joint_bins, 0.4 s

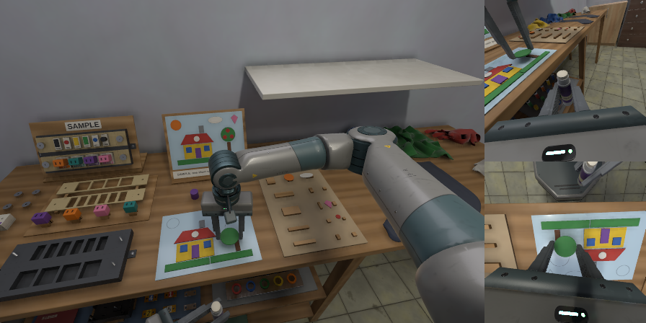R joints 80 25 -93 116 -101 87 -77, 492 -53 834, -1 0 -100, 20 98 0, 57. L joints 54 43 -126 141 -41 -51 -97, 321 2 775, 42 -80 -42, -88 -47 0, 27. Torso joints 669. Base. Head -12 39. Camera 139 -17 1406, 76 -16 -63, -21 -98 0

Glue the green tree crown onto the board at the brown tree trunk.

128 131 128 114 129 125 102 97 128 128 128 128 128 128 128 1 128 128 128 128 128 128
